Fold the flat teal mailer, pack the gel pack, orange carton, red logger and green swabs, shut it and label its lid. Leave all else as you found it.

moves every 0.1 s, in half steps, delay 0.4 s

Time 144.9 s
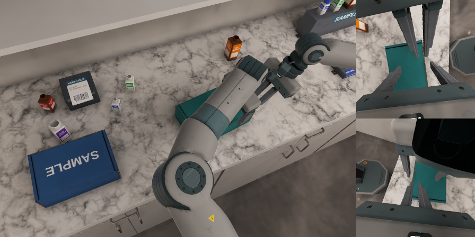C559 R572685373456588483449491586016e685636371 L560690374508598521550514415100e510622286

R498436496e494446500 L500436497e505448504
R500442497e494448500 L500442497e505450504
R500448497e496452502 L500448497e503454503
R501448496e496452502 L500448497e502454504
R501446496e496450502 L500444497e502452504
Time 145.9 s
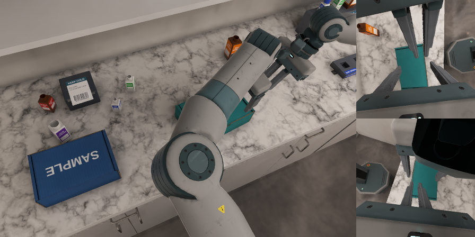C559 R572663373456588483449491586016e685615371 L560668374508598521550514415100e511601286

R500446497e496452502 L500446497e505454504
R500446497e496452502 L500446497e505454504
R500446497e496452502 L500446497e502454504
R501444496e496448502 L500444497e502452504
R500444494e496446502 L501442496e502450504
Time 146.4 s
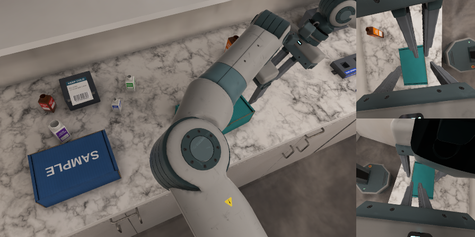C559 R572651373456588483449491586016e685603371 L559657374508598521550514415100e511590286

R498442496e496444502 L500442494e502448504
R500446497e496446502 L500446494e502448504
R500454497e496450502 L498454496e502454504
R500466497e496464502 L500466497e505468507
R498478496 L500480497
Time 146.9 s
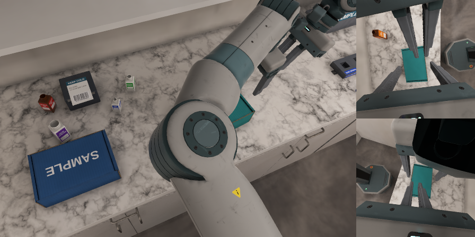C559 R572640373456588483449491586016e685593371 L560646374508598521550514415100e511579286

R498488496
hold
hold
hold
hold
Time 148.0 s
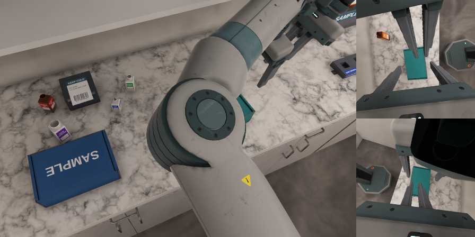C559 R572632373456588483449491586016e685583371 L560637374508598521550514415100e510569286

B512550501
L501496496 B513555501
B514559500
B516563500
B517567500
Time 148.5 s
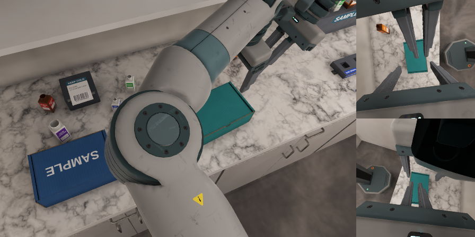C559 R556632367456588483449491586016e669583365 L544637368508598521550514415100e494569280

B517569501
B517569501
B517569501
B517568500
B516566500
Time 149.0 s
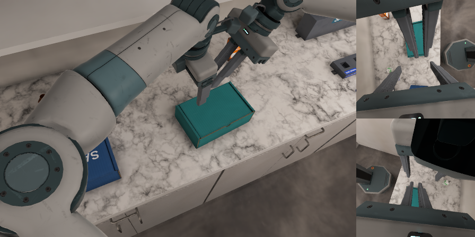C559 R522632354456588483449491586016e631583351 L510637354508598521550514415100e457569265

B515562500
B514558500
B513552501
B511546501
B510540500
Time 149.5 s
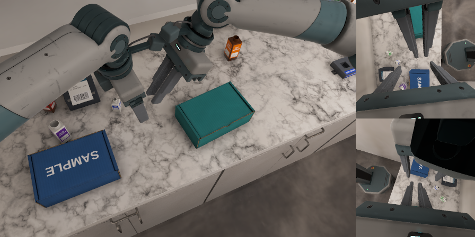C559 R490632341456588483449491586016e603583340 L477637342508598521551514415100e429569254

B508533500
B506524500
B504515500
B502507500
hold
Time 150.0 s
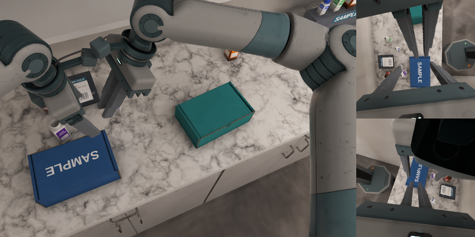C559 R463632331456588482449492586016e577583330 L451637332508598521551514415100e403569244

hold
hold
hold
hold
hold
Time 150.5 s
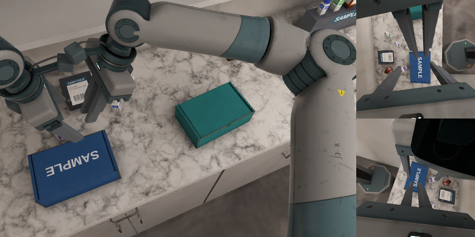C559 R456632328456588482449491586016e570583327 L444637329508598521551514415100e395569241

hold
hold
hold
hold
hold
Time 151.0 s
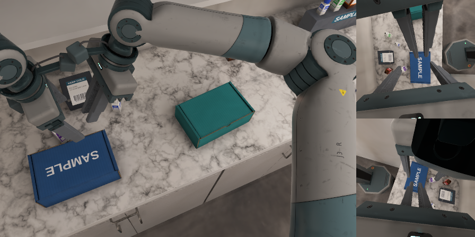C559 R456632328456588482449491586016e570583327 L444637329508598521551514415100e395569241

hold
R486538525516498512514
R474578557533496526500
R466612582545494537500
R463620590551494542500e537588498
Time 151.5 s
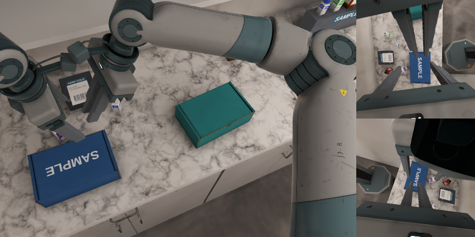C559 R457632328456588482449491586016e570583327 L444637329508598521551514415100e396569241

R461622590552494543500e531590495 Le503504503
R459620589552494543500e521594494
R459618586552494543500e515602492
R460614585552494543500
R466610582549494541500
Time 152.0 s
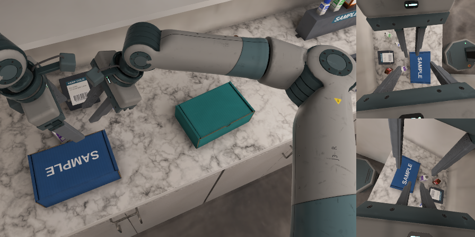C559 R452647340442582498450467580030e575593327 L444637329508598521551514415100e396569241

R468606576548494539500
R468604576549494538500
R467604574549494538500
R469604571546496538500
R475598565543496535500e432666444
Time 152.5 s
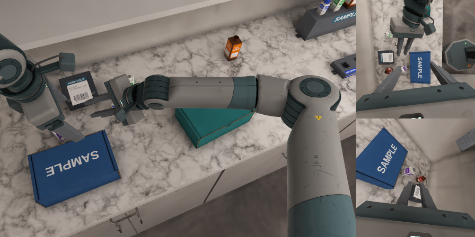C559 R442673360419555521465426557030e577618325 L444637329508598521551514415100e395569241

R486572543531498525500
R494544522519500514500
hold
hold
hold
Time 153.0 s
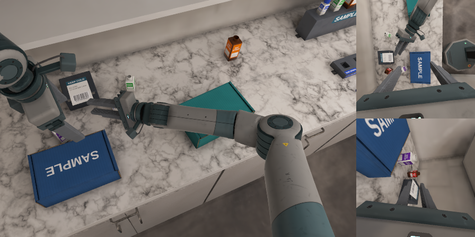C559 R436693375408524530485405528030e568648317 L444637329508598521551514415100e395569241

hold
hold
hold
hold
R500496497
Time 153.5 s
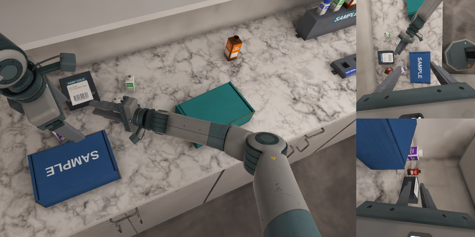C559 R435697377407518531489403523030e566653314 L444637329508598521551514415100e396569241

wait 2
R484502515513500506500
R469508529523502510500
R457514531526502512500
R455512527521502510500
R456508520513502506500
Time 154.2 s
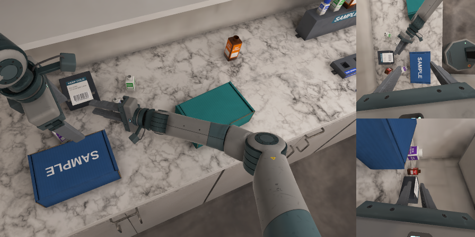C559 R435697377407518532489403523030e566653314 L444637329508598521551514415100e396569241

R459502517507502504500
R470498511
hold
hold
hold
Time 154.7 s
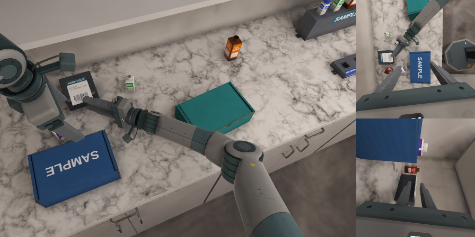C559 R427699384406507534496401509030e553660311 L444637329508598521551514415100e396569241

hold
R498496496501500498470
hold
hold
R501502496500500500500
R501498496498500499500
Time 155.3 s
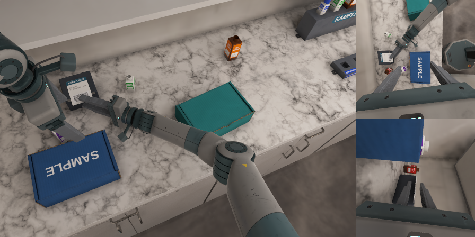C559 R424700385406506534496400508030e547661311 L444637329508598521551514415100e396569241

R500492497493500496500
R500484497488500495500
R500478497487500494500
R500474497487500494500
R500472497488500495500
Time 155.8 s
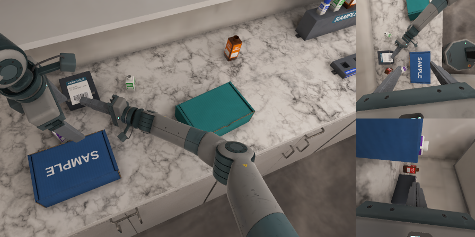C559 R424699385406506534496400508000e548660311 L444637329508598521551514415100e396569241

R500466494491500495500
R500462494493500496500
R501454496
R500450497
R498458496
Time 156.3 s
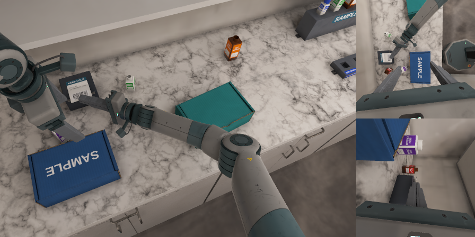C559 R424695385407513534493402517000e552654315 L444637329508598521551514415100e396569241

R500470497
hold
hold
hold
hold
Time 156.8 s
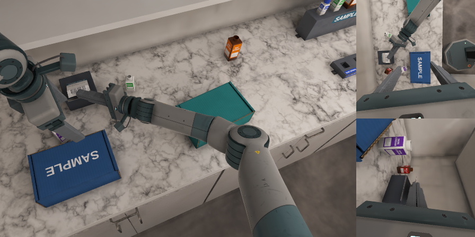C559 R424687385407515533491402519000e555650318 L444637329508598521551514415100e396569241

hold
hold
R500496494
hold
hold
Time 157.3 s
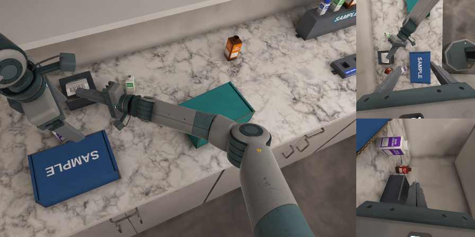C559 R424686385407515533491402519000e555649318 L444637329508598521551514415100e396569241

hold
R526492491
R553486485503498500500
R577482482
R584482480
R588480481502498501500
R592484480502498501500
R601482479503496500500
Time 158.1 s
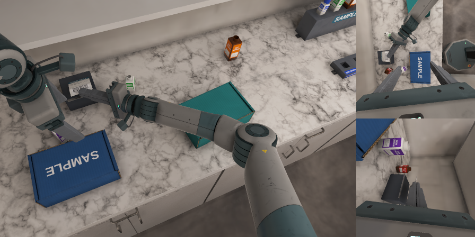C559 R429685384407515533491402518000e559649318 L444637329508598521551514415100e396569241

R612484476
R627482476503496500500
R640484474e612452473
R649484476502496501500
R653484477
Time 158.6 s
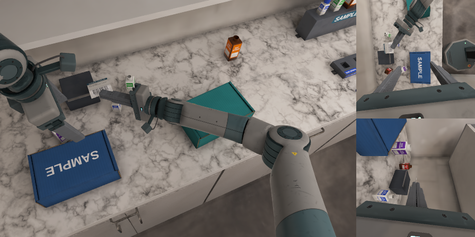C559 R448682381406514532491402517000e578646315 L444637329508598521551514415100e395569241

R656488477500496500500
R656490480500496500500
R656492480500494500500
R656492480
R656494483
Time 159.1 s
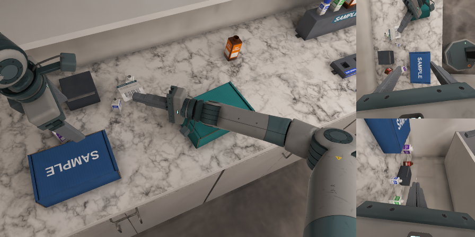C559 R477679377406514531491402516000e601637309 L444637329508598521551514415100e395569241

R656498483499496502500
R655500484497494500500
R652502481497494500500
R645506483496494499500
R634508484496496499500
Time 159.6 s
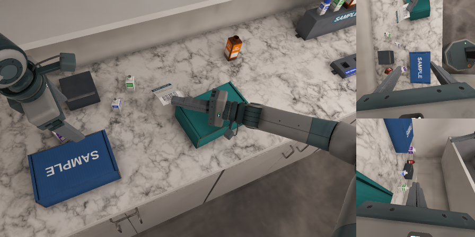C559 R509678373405514528490402516000e619624300 L444637329508598521551514415100e395569241

R618512486496496499500
R598512488497496497500
R565508490497498497500
R532504494
hold
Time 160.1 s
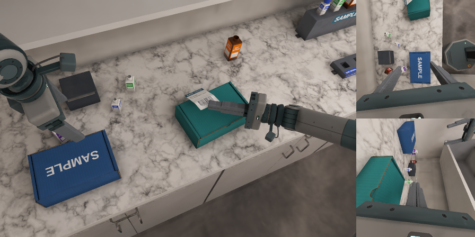C559 R542680371404515524489402519000e629613293 L444637329508598521551514415100e395569241

hold
hold
hold
R505514497
R513532498
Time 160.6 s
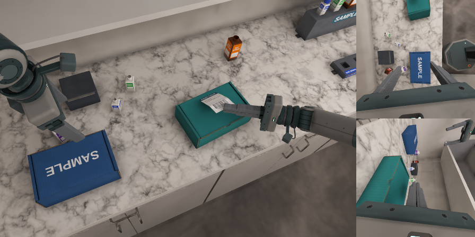C559 R550681370404517523488403520000e630612292 L444637329508598521551514415100e395569241

R515546498494502498500
R513548498487502494500
R508542497476502487500
R504536498470500482500
R501522498476500485500
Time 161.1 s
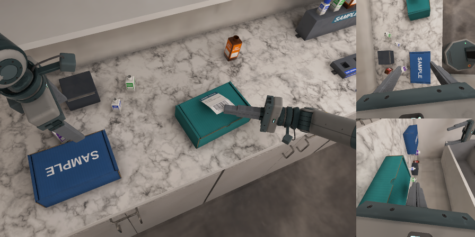C559 R551686370404517523488403521000e629615293 L444637329508598521551514415100e395569241

R501510498485500490500
R500502497
hold
hold
hold
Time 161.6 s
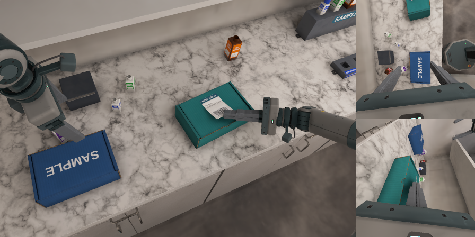C559 R552693370406528520480408535000e628616294 L444637329508598521551514415100e395569241

R500496497500500500514
hold
hold
hold
R503498487
R512498471
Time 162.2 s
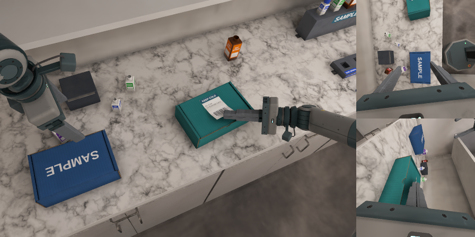C559 R552693370407530520479409537008e628616294 L444637329508598521551514415100e395569241

R523498456
R528498447
R525492450504498495500
R517484462511496488500
R505472476517494480500
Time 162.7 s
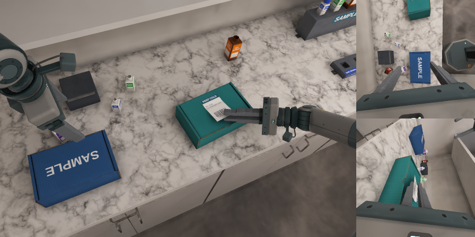C559 R553693369407530520479409537014e629615293 L444637329508598521551514415100e395569241

R498462487524492473500
R492456493529490467500
R491452498532490464500
R493458499526492470500
R496472499517494480500
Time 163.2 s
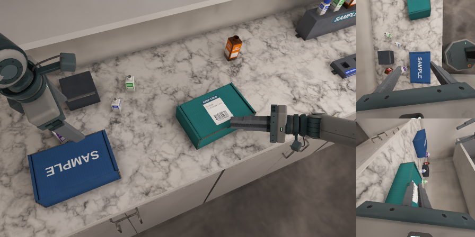C559 R557691361408534520474409532014e633607290 L444637329508598521551514415100e395569241

hold
hold
hold
hold
R482496527500502500500
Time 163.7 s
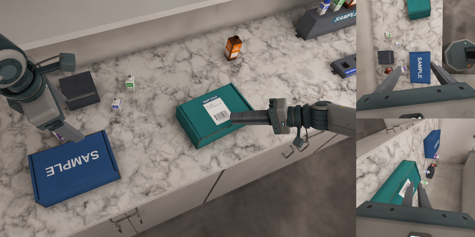C559 R556684361416549522453413514014e636594285 L444637329508598521551514415100e395569241

R464498556498504499500
R450504581
R446512589498504499500
R451524587
R454534582e445586550
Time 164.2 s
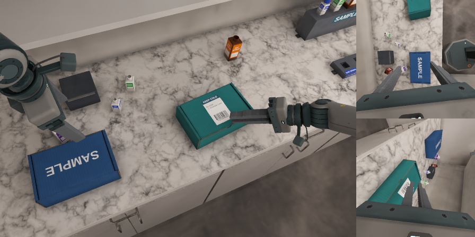C559 R556683362416550523452413513014e636594285 L444637329508598521551514415100e395569241

R457540577
R458542569
R468540549
R482534527
R493520508
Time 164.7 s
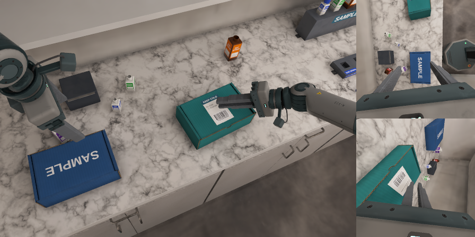C559 R546687379417550523452414514014e629610294 L444637329508598521551514415100e395569241

hold
R501494496
R501486493
R510484477
R517488462
